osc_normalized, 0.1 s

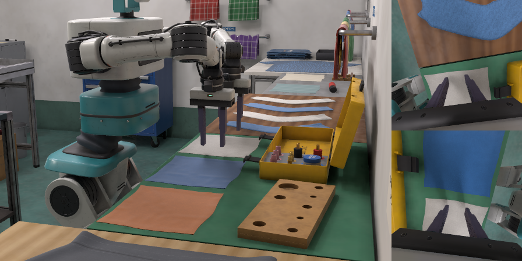R 333 20 841, 0 7 -100, -100 2 0, 50. L 338 238 840, 0 -7 -100, 100 -2 0, 50. Base. Camera 740 -1544 1265, -28 93 -23, 96 28 -1

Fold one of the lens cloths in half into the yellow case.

[-0.001, -0.002, -0.041, 0.000, 0.000, 0.000, 0.22, 0.002, -0.006, -0.038, 0.000, 0.000, 0.000, 0.22, 0.000, 0.000, 0.000]
